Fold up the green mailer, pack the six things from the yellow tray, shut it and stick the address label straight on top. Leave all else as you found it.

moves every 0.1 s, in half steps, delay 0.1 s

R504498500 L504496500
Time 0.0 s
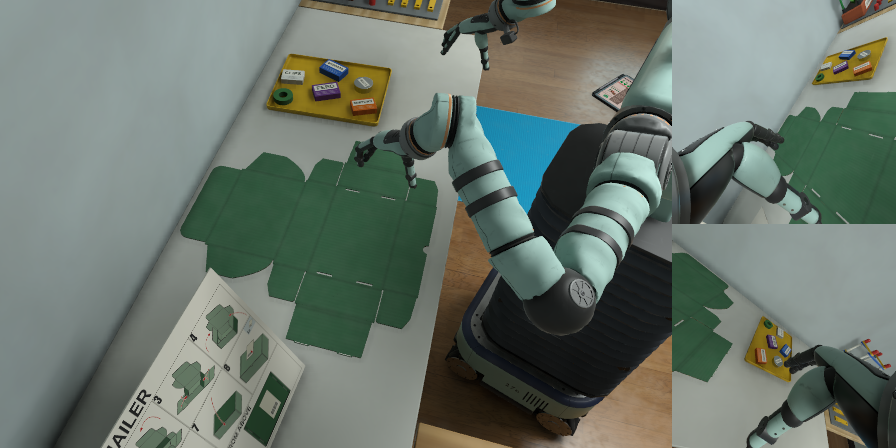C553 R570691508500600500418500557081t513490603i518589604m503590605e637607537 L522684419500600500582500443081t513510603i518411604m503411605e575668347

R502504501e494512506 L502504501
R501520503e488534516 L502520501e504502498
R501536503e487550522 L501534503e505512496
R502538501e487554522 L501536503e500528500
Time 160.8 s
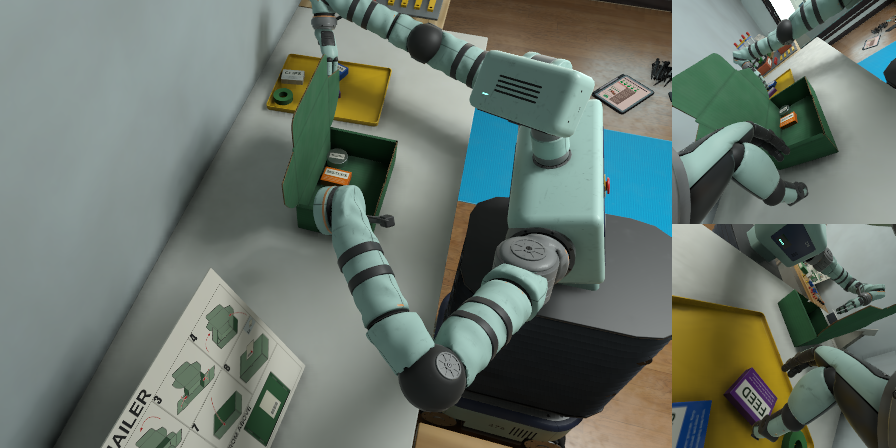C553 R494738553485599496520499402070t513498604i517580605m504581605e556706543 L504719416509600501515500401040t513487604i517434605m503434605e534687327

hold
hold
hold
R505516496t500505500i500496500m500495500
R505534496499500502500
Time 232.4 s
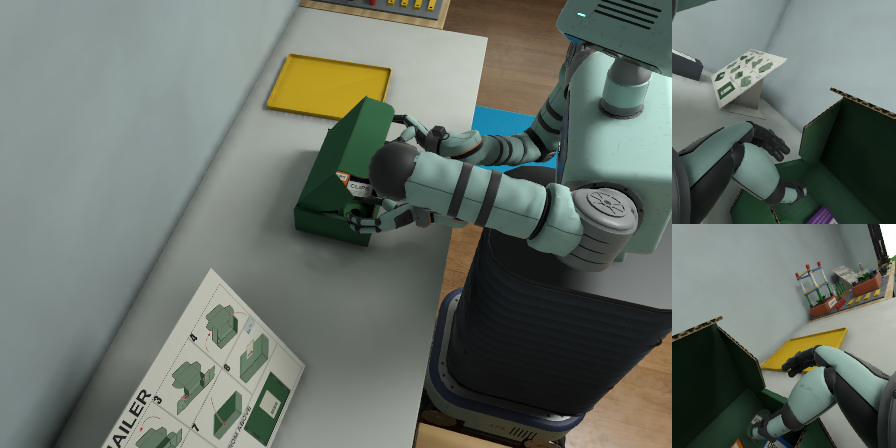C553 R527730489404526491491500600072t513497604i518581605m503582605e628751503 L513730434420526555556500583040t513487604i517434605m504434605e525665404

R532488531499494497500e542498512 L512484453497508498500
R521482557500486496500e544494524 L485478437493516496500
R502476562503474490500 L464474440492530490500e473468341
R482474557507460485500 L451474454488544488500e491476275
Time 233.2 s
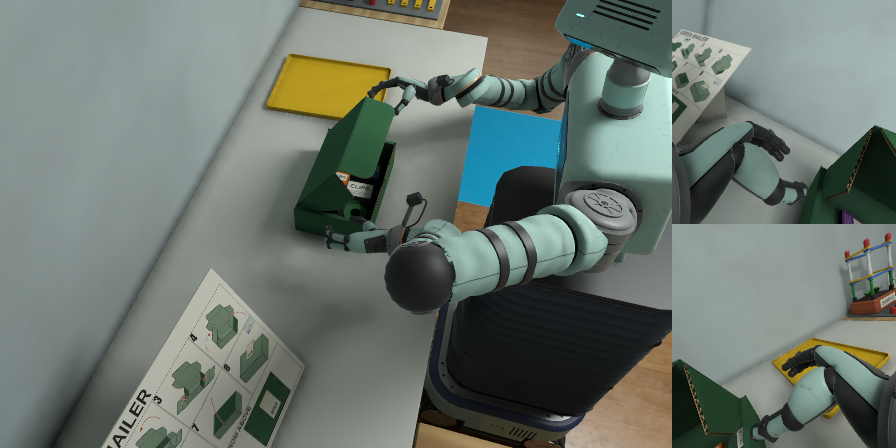C553 R525719507424543452446498584072t513497604i518582605m503582605e631733541 L501721418460546579590503544040t513487604i517434605m504434605e532655341

R482422499514452488500 L477482488476552497500e561466427
R481418486515452486500 L478482494475552499500
R477426465510452483500 L477482495476552502500
R475440445505454477500 L477482495476550502500
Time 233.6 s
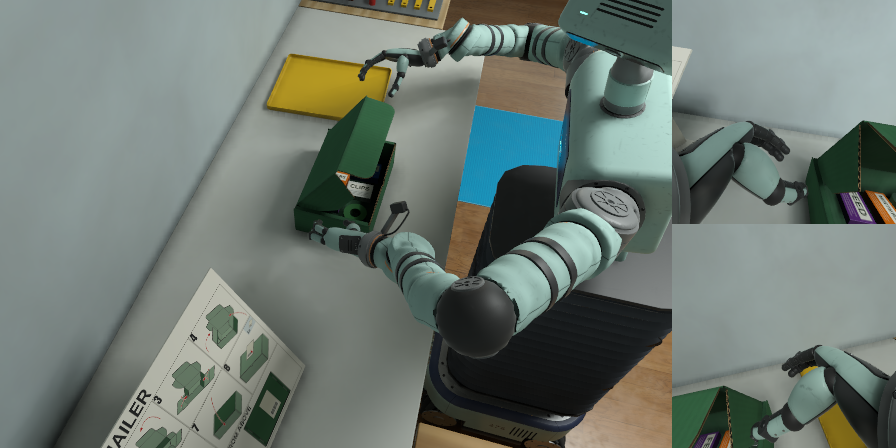C553 R522705505446554436422497562072t513497604i518582605m503582605e623714556 L498719416487559580599507510040t513487604i517434605m504434605e541650330

R474458428500460472500e401434505 L476480497476550502500
R473476413495466469500e391460483 L479480499476552502500
R472486411494470468500e392470470 L479482499475550499500
R474488416495472469500e402472461 L480482498474548501500e488528500
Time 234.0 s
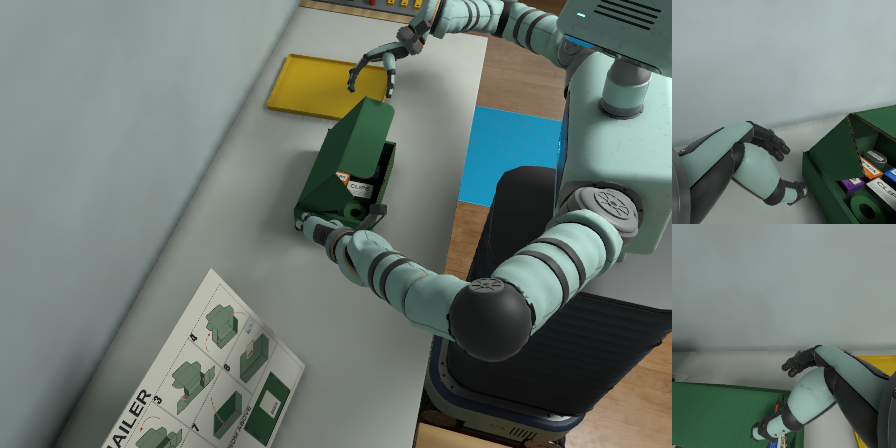C553 R517697485483561423408518535072t513497604i518582605m503582605e597697557 L493716415519574564594505466040t513487604i517434605m504434605e544647329

R480492432497478477500 L487484499478540501500e486540496
R488494451498486485500 L490490497486528501500
R496496472499492490500 L497492501492518502500
L501492503495510501500
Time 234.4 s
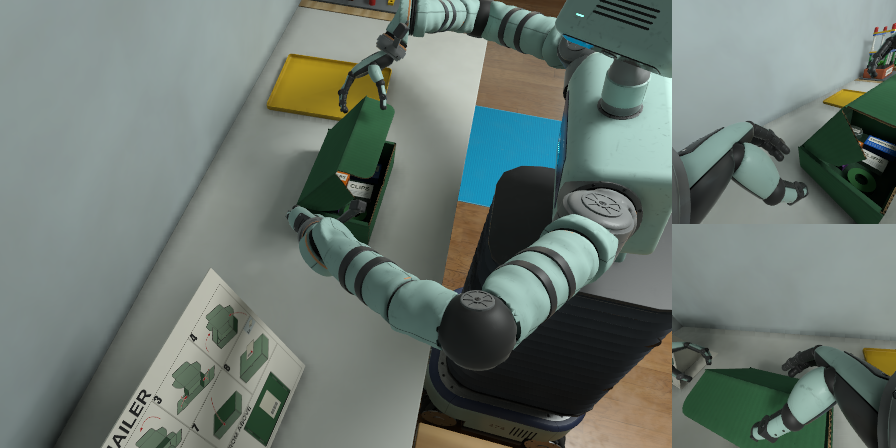C553 R514696475500561421408531524072t513497604i518582605m503582605e586694551 L491714414531581550584501446040t513487604i517434605m504434605e542652328

hold
L503496502500502500500
hold
hold
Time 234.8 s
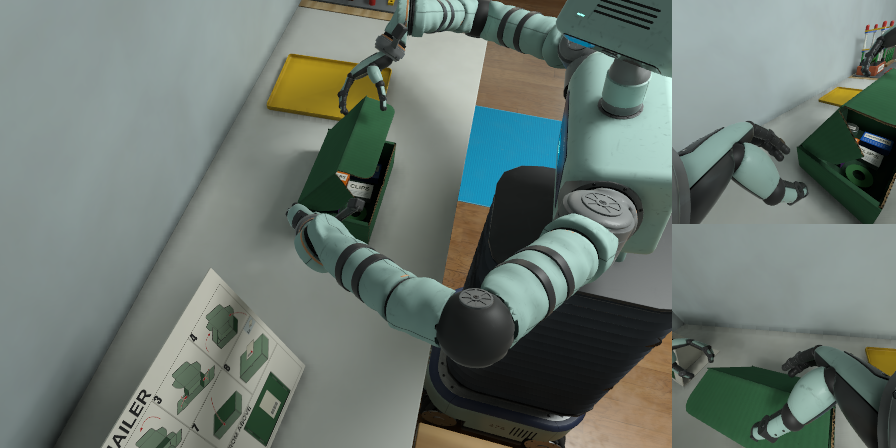C553 R514696474501561421408531523072t513497604i518582605m503582605e585693550 L491714415533582547582500443040t513487604i517434605m504434605e541653329

R495514485498502496500
R489528472497504493500
R485530470498504492500
R488526474500504493500
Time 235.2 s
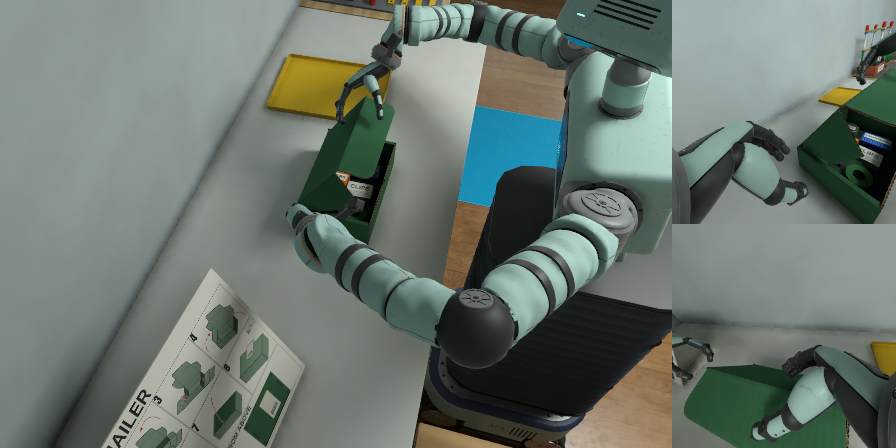C553 R512701470502560420410535524072t513497604i518582605m503582605e583695548 L491714415533582547582500443040t513487604i517434605m504434605e541653329

R495514485499502497500
hold
hold
hold
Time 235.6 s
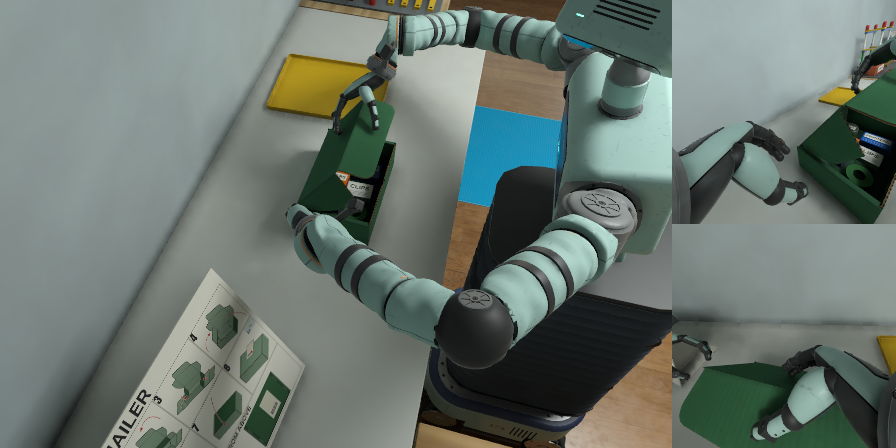C553 R510704467502560420411537525072t513497604i518582605m503582605e580697546 L491714415533582548582500443040t513487604i517434605m504434605e541653329

hold
hold
R504502500t500506500i500494500m501494500
R507508500501500503500t500512500i500489500m501488500
R513514498505500519500t500512500i500488500m500488500
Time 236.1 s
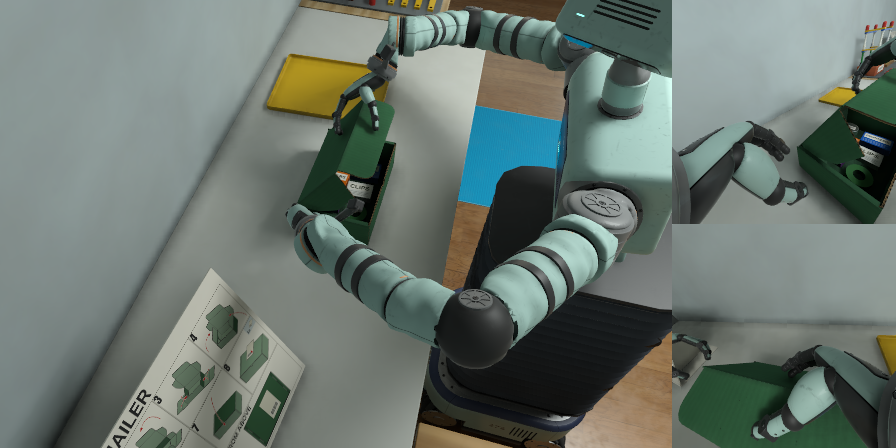C553 R510704468502560420411537525067t513500605i518579605m503580605e581697546 L491714415533582548582500443040t513487604i517434605m504434605e541653329

R519520495510500537500t500511500i500489500m500501500
R519520495514500543500t500506500i500499500m499500500
R515520498512500542500t499504500m500501500
R513520498512500542500t499507500i500498500m500494500
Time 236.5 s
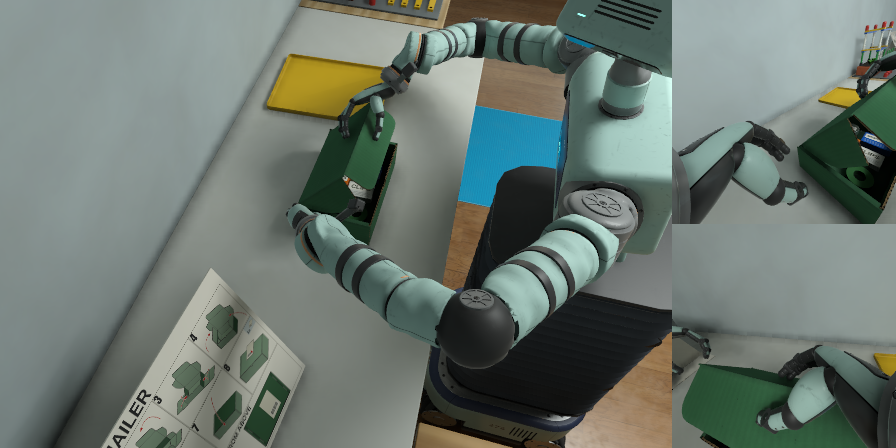C553 R513709467486564425404511527051t514508605i518569605m503575605e586705546 L491714415532582548582500443040t513487604i517434605m504434605e541653329

R511522497512500542500
R511520497512500542500
R508518498510502541500
R507516500510500534500t498506499i500496499m500496499
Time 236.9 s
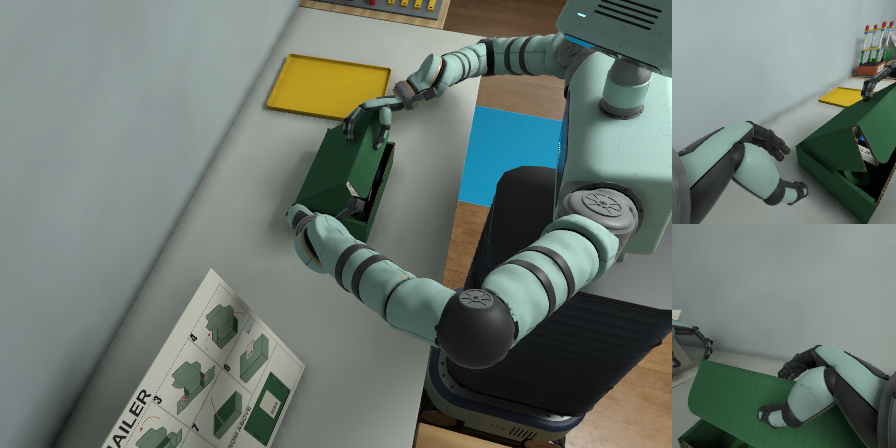C553 R515713467466563430406478527043t515512605i518566605m504570605e595717545 L491714415533582548582500443040t513487604i517434605m504434605e541653329

R507516500508500529500m500495499
R511520497507500527500t497505499m500494499
R515526495507500530500i500497500m500495500
R518528494507500530500t497505500
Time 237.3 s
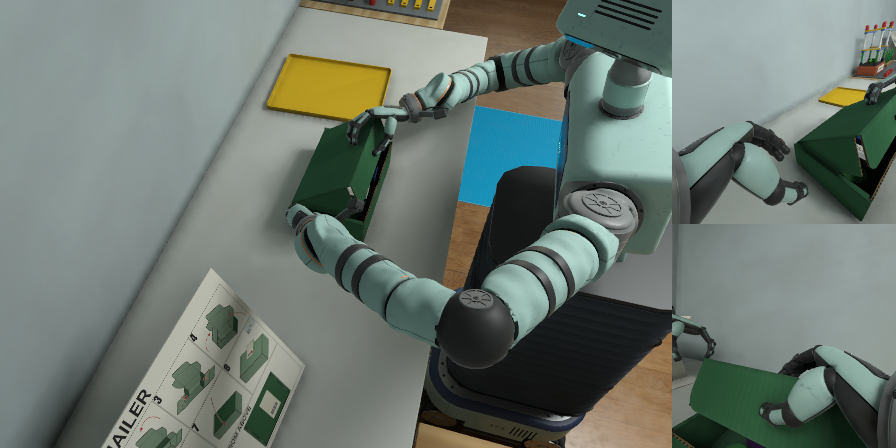C553 R516717466452558434413457525038t516515604i518563605m504568605e604726541 L491714414533582548582500443040t513487604i517434605m504434605e541653329

R518530497508500529500
R516530496508500526500t498505500i500497500m500495500
R514528497505500522500t498506499i500496500m500494499
R511524497504500516500t498507499i500495500
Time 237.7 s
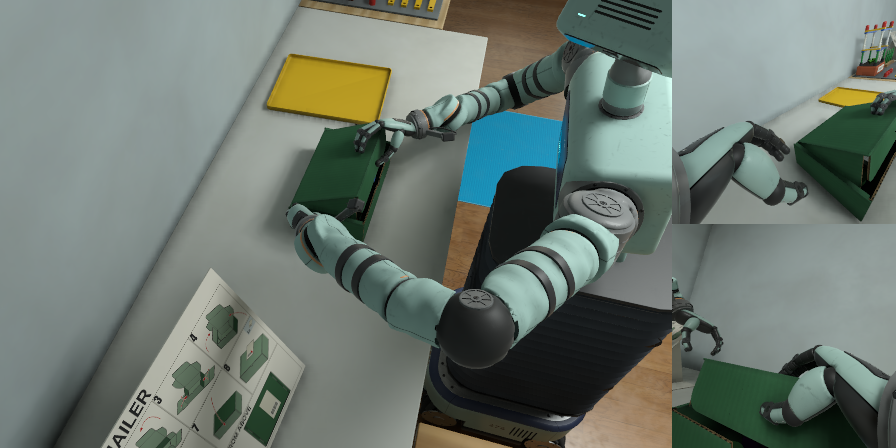C553 R519724466440550437425437521036t515516605i518562605m503567606e617737534 L491714415533582548582500443040t513487604i517434605m504434605e541653329

R509520496503500514500t498505499i500497500m500495499
R505512499t498503499
R504504500t499502500i500499500m500496500
Rt499501500
